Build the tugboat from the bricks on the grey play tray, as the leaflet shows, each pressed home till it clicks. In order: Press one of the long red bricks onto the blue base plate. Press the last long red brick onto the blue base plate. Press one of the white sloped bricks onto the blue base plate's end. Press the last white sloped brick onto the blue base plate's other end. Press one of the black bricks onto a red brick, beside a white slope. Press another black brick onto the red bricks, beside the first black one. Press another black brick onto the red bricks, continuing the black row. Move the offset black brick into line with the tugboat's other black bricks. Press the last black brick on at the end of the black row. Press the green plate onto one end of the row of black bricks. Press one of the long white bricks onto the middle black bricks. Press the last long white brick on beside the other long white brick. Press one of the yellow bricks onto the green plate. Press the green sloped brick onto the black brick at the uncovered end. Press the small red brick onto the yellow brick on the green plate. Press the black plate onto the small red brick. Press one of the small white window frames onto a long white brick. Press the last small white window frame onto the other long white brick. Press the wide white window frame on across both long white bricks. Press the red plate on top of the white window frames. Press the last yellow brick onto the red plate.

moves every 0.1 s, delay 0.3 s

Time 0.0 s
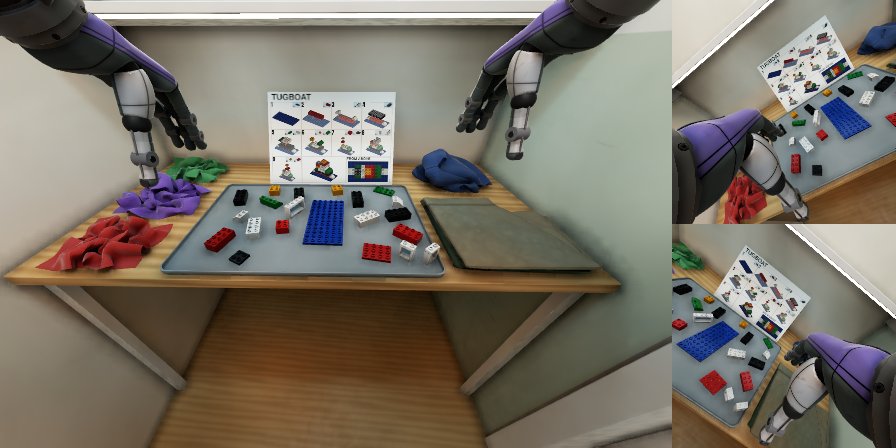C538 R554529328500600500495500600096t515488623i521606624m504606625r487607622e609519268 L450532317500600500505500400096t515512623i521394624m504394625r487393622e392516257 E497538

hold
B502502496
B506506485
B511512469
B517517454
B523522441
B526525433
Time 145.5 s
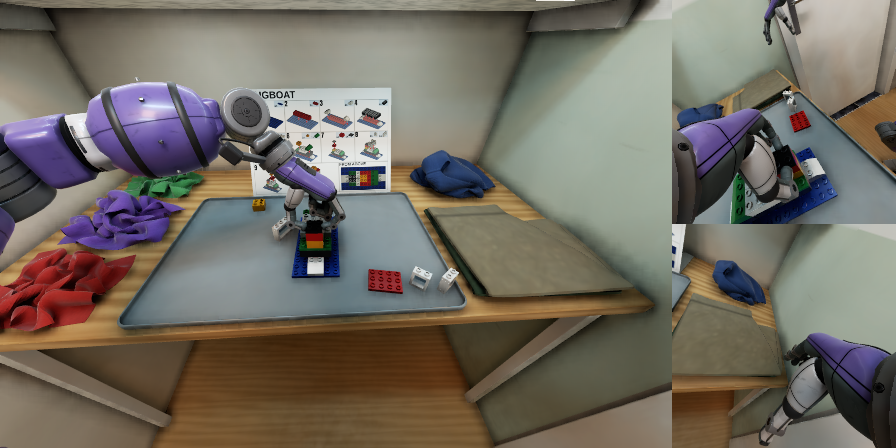C540 R614557287500600500547500588096t515488623i521606624m504606625r487607622e622533197 L491577328499598482400498499015t518475607i518434606m506455563r490457556e407532297 E521539

L502485499500501500500t500503500i500498500e501491500
L512480496501505500500t499504500i499494501m500501504r500501504
L524479492502508499500i499494501m500502507r500501505
L530482490503510499500m500501509r500501505
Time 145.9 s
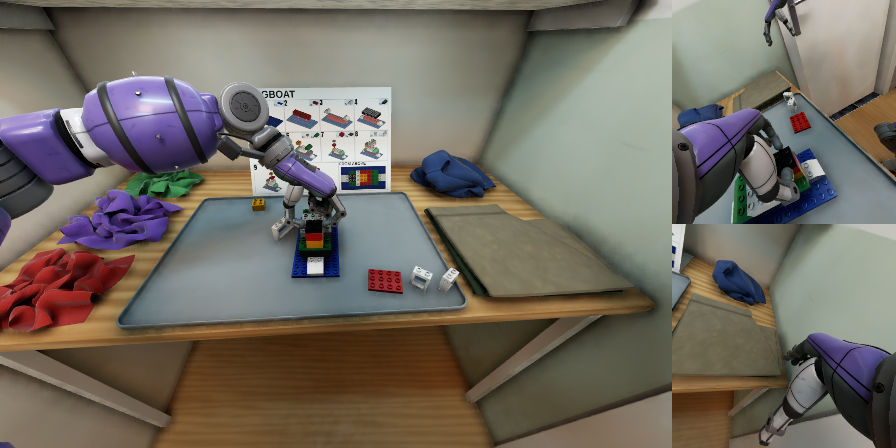C540 R614557287500600500547500588096t515488623i521606624m504606625r487607622e622533197 L491574328498598482400498499019t518478607i517432606m506455563r490457556e407530297 E521539

L529487490503510500500r500501505
L522494493503508500500m500499504r500501505
L516499495502506499500m500500502
Lm500500502
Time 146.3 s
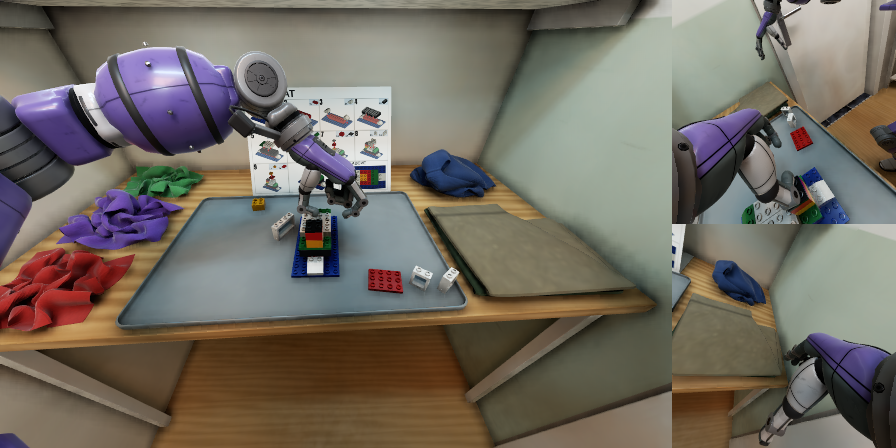C540 R614556287500600500547500588096t515488623i521606624m504606625r487607622e622533197 L500566324497599485401499510025t517481607i517426607m506457571r490459562e413527301 E521539

L503501499500501500500
Le501495499
hold
hold
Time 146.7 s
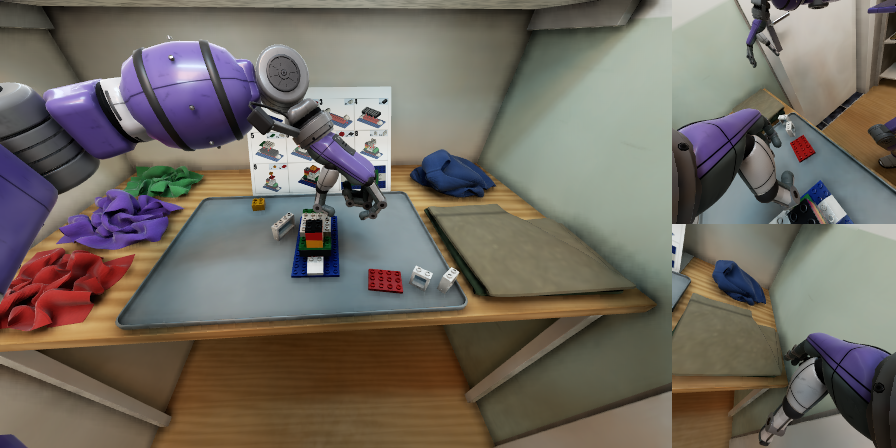C540 R614557287500600500547500588096t515488623i521606624m504606625r487607622e622533197 L506565323497599488402499518025t517481607i517426607m506457574r490459566e419526304 E521539

hold
Lt500501504i499496506
Lt501509512i498487514
Lt500519516i498476516
Lt500527512i500475509
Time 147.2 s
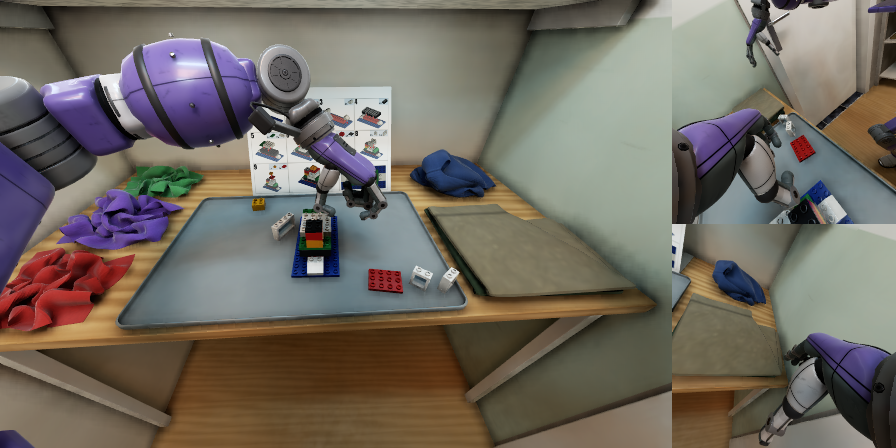C540 R614557287500600500547500588096t515488623i521606624m504606625r487607622e622533197 L506565323496599488402499518025t517481607i516426608m506457574r490459566e419525304 E521539

Lt500521504
Lt499511500i501494499
Lt498504499
hold
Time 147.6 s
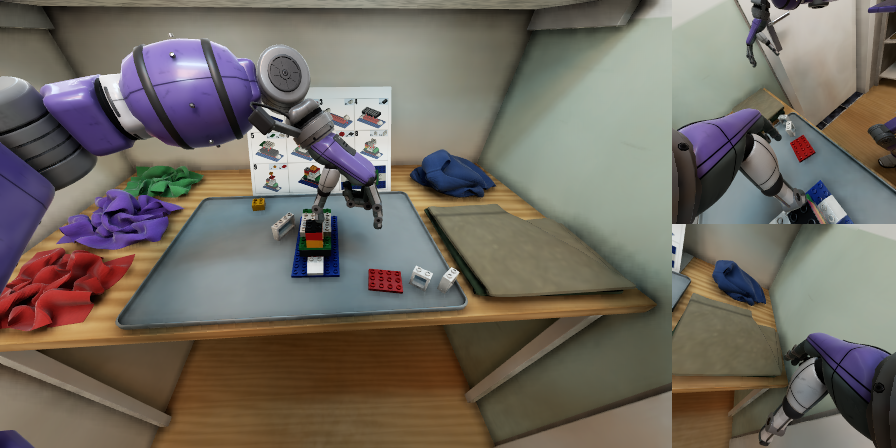C540 R614557287500600500547500588096t515488623i521606624m504606625r487607622e622533197 L506565323496599488402499518057t517500624i514400625m506457574r490459566e419525304 E521539

hold
L508499497501503500500t499491501i500510502
L518499494502507499500t500485501i500516502
L532505489503512499500t500485501i500516501
L543512486504515498500t500488500i500511500
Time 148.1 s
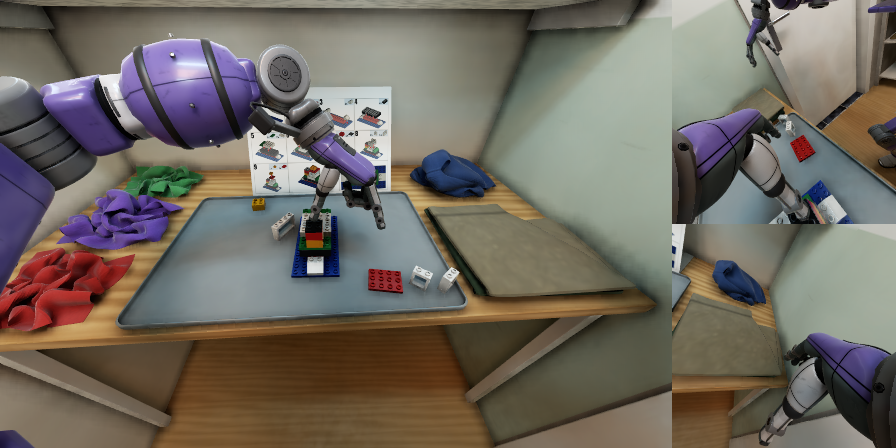C540 R614557287500600500547500588096t515488623i521606624m504606625r487607622e622533197 L506565323496599488402499518071t515511623i515395624m506457574r490459566e419525304 E521539

L551519483505518497500t500487500i500511500e545507515
L551522483505518497500t500486500i500512500e547506512
L544523484504516497500t500498500i500503500
L536521487503513498500t500493499i500506499m500500499r500500499
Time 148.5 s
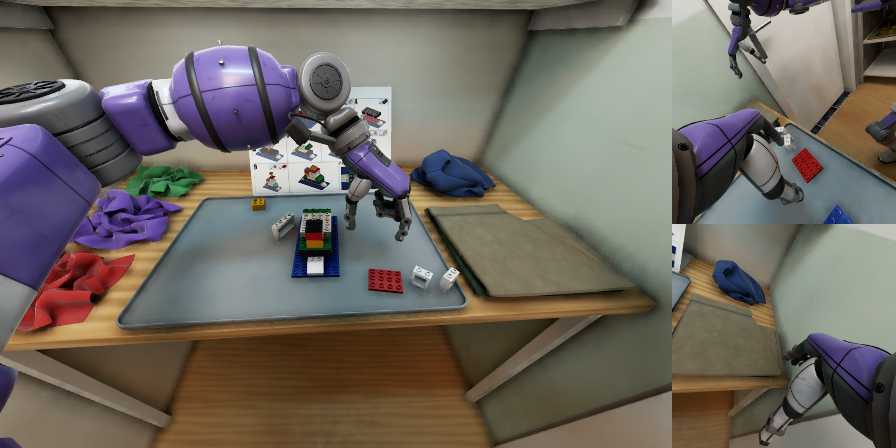C540 R614556287500600500547500588096t515488623i521606624m504606625r487607622e622533197 L521568318497600493407499535043t515494624i515414625m506457574r490459566e430526308 E521539

L525518491502509498500t500501500i500503500m500499500r500501500
L515514495502505498500t500497500i500505500m499500500
L506508498501502499500t500499500m500500501r500500501
Lt501487498i501512498m500500498r500499498
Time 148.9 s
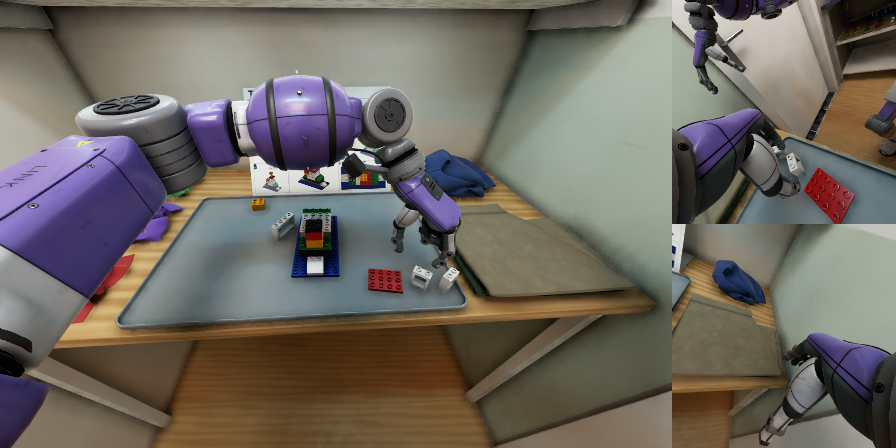C540 R614556287500600500547500588096t515488623i521606624m504606625r487607622e622533197 L538577312499600499416500555029t515484624i515423625m506457574r490459565e447530312 E521539

L500500500t500499500i500501500m501500500r500499500
Lt500497500i500503500
L500500500t499504501i499494501m500500501
L500504500r500501501
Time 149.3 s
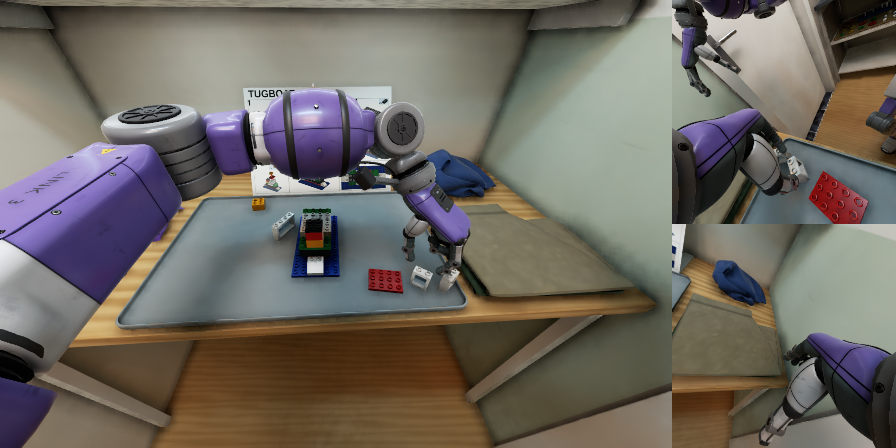C540 R614556287500600500547500588096t515488623i521606624m504606625r487607622e622533197 L541580312500600500418500557019t516477623i516431625m506456573r490459565e451532312 E521539

L500509499
L500514499i500499500
L500516500
L500511501e500503500
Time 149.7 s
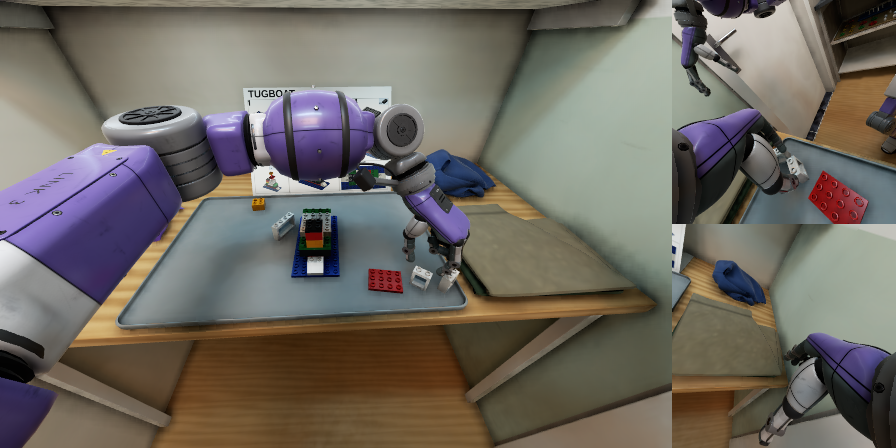C540 R614556287500600500547500588096t515488623i521606624m504606625r487607622e622533197 L541581312500600500418500557024t515480624i515426625m507456574r490460566e451532312 E521539

L500504500
hold
hold
L500501501t500497500i500503500
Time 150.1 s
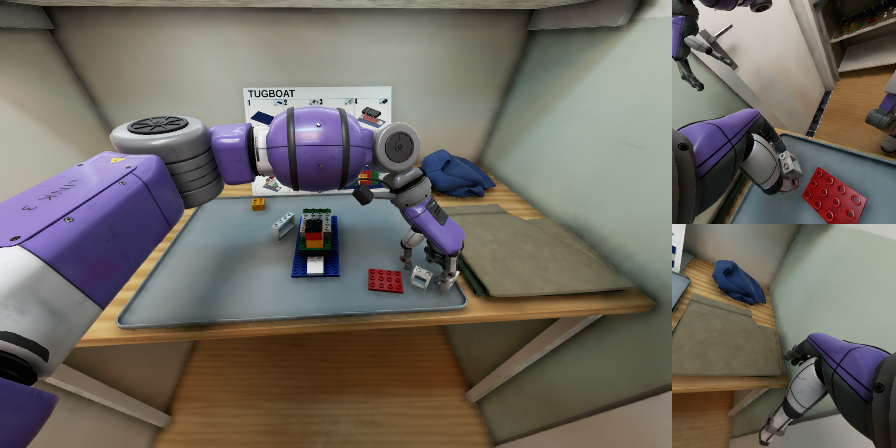C540 R614556287500600500547500588096t515488623i521606624m504606625r487607622e622533197 L541586312500600500418500557024t515480624i515426625m506456574r490460566e451535312 E521539

Lt500495500i500505500
Lt500495500i500505500
Lt500495500i500505500
Lt500496500i500505500
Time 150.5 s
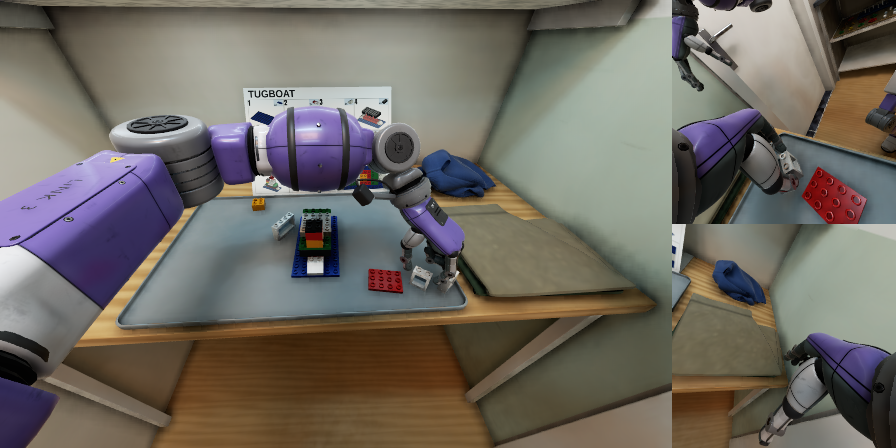C540 R614557287500600500547500588096t515488623i521606624m504606625r487607622e622533197 L541587312500600500418500557022t515479624i515427625m506456574r490460566e451535313 E521539

L500499500t500499500i500502500
L498492501501498500500t501491497i502511497m500500499r500499498
L496484503501494500500t502481494i503520493m500500497r500500497
L490480506500486499500t502474492i503525491r500500497
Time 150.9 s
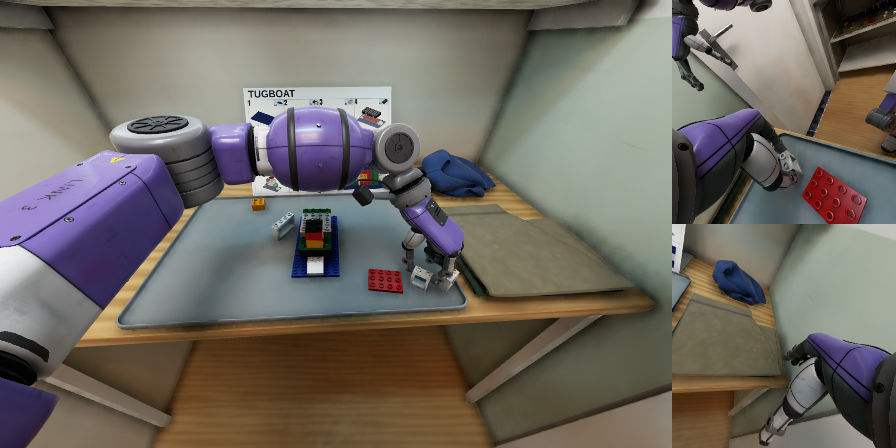C540 R614557287500600500547500588096t515488623i521606624m504606625r487607622e622533197 L541587312500600500418500557016t515475625i515431626m506456574r490460566e451535313 E521539

L484482510500478499500t502475492i503523492m500500497r500500497e471482496
L480484513500473500500t502474492i504523492m500500497r500500497
L479485514499470500500m500500497r500500497
L479488513499470500500m500500497r500500497
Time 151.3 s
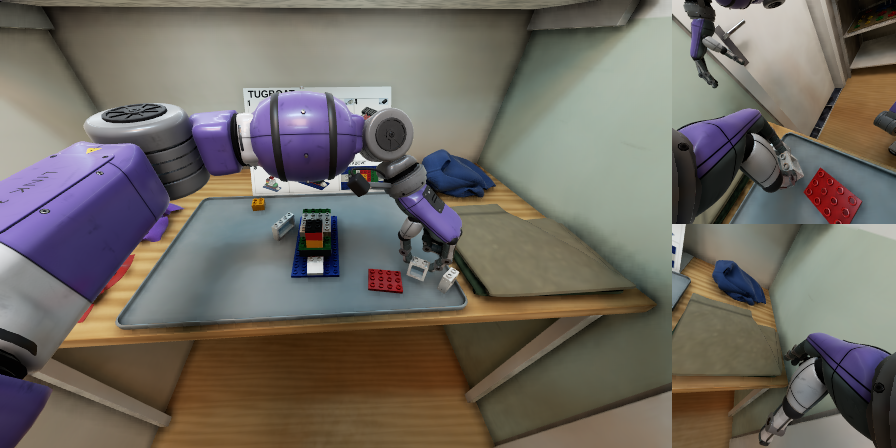C540 R614557287500600500547500588096t515488623i521606624m504606625r487607622e622533197 L538581313500600500411500545014t515474624i515434625m507456571r490460563e447532312 E521539

L478490514500469500500e472480489
L479490513500469500500t503475492m500500497r500499497e476478488
L479491513500469500500
L479492513500469500500m500500497r500499498
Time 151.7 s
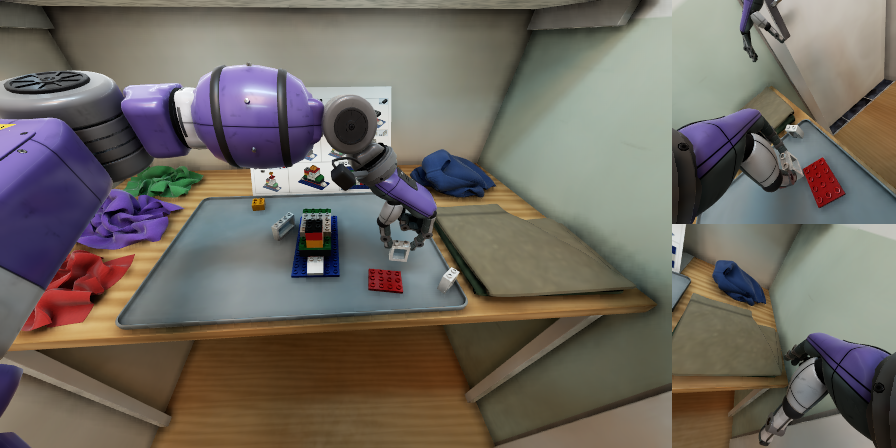C540 R614556287500600500547500588096t515488623i521606624m504606625r487607622e622533197 L529575319500600500400500504014t515474624i516434625m507456568r490460560e434524309 E521539

L479492514500469500500
L479492514500470500500m500499498r500499499
L479492514500469500500
L478493514499468501500e494500497
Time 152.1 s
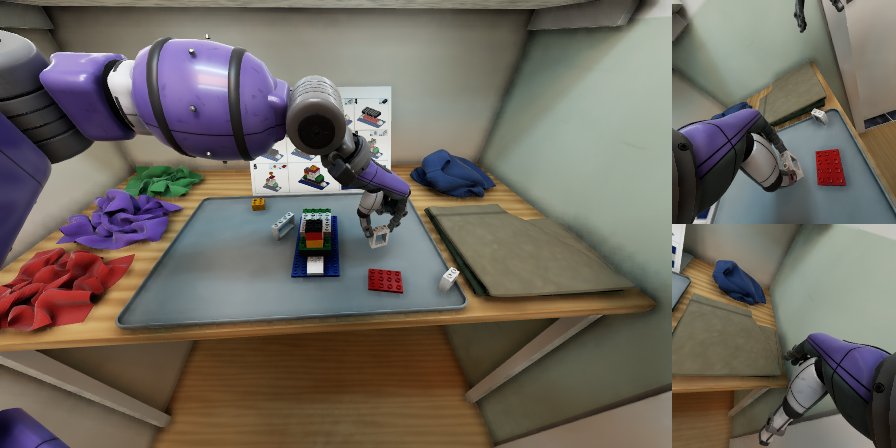C540 R614556287500600500547500588096t515488623i521606624m504606625r487607622e622533197 L520571325500600501408501461014t515474624i516434625m507456564r490459557e425516304 E521539

L479494513499469501500e496499498
L479495514500468500500e499499499
L479495514501469500500e500503501
L479496513500470500500
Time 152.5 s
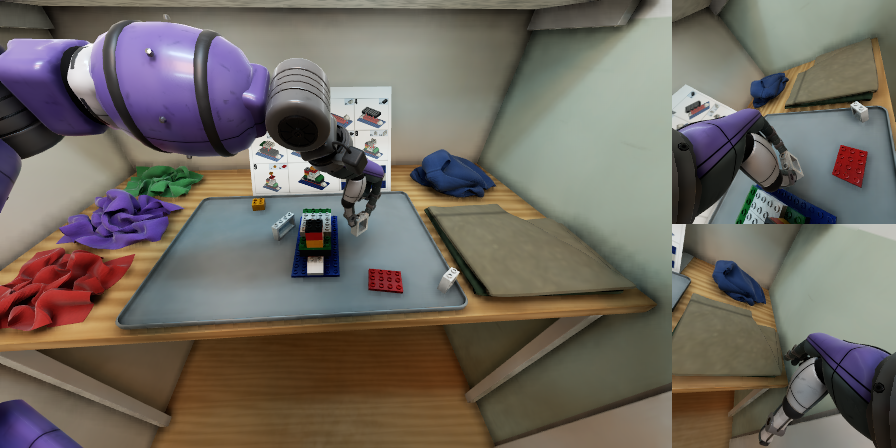C540 R614556287500600500547500588096t515488623i521606624m504606625r487607622e622533197 L511568330500600500434500425015t515474624i516434625m507455563r490458556e420514302 E521539

L480497513499471501500
L483498512500474501500
L486500510500478501500
L490504506500485501500
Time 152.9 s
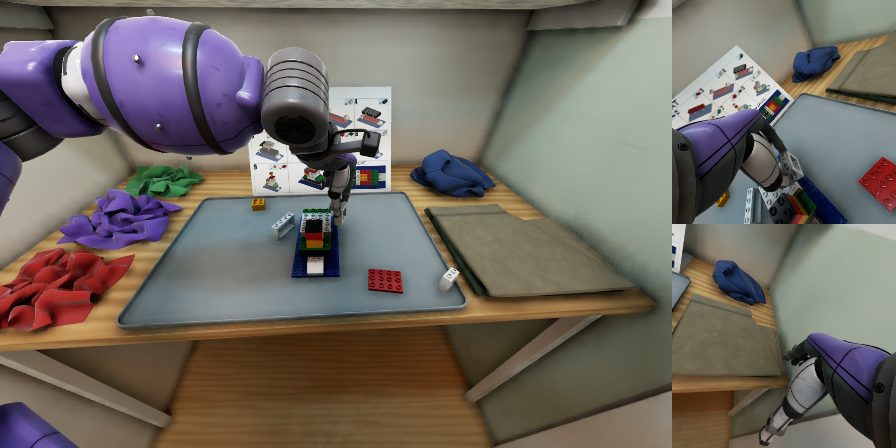C540 R614556287500600500547500588096t515488623i521606624m504606625r487607622e622533197 L502566336501600500472500404015t515474624i516434625m507455563r490458556e420515301 E521539

L494506503500491500500
L497505502500496500500
hold
Lt504475492r500499499
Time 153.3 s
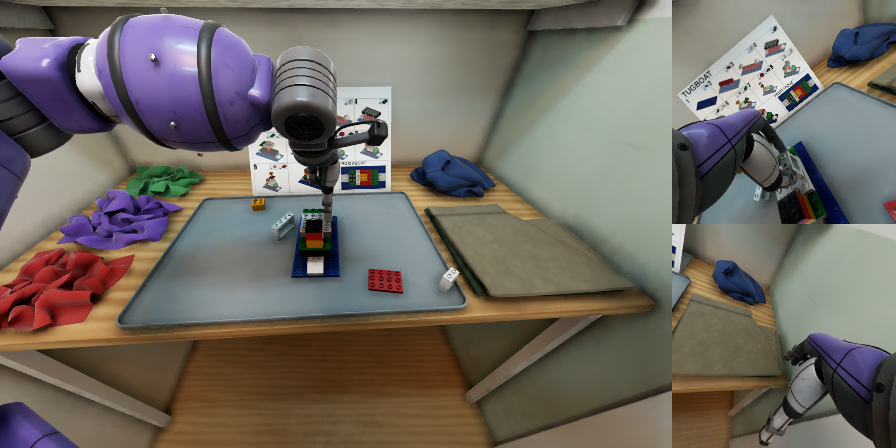C540 R614557287500600500547500588096t515488623i521606624m504606625r487607622e622533197 L497567340500600500500500400015t515474624i516434625m507455563r490458556e422515302 E521539

hold
hold
L500503500500498501500
L500506500499496501500
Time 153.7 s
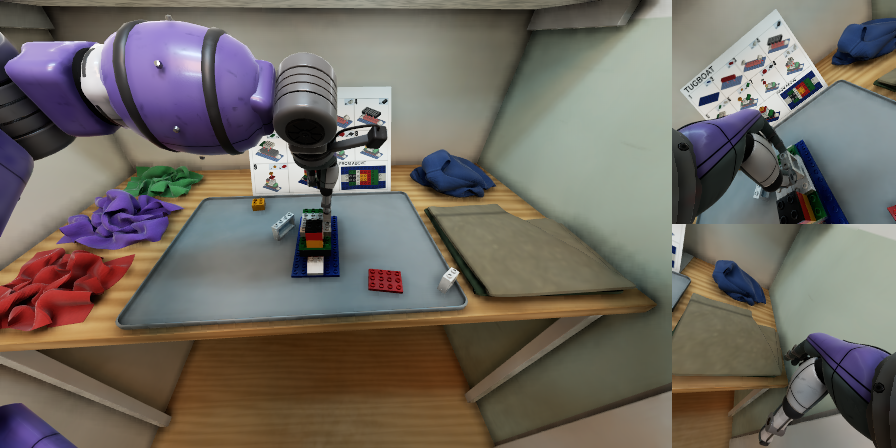C540 R614557287500600500547500588096t515488623i521606624m504606625r487607622e622533197 L497568340500600500502500400015t515474624i516434625m507455563r490457556e422515303 E521539

L500507500499497501500
L500505500
L500503500
hold
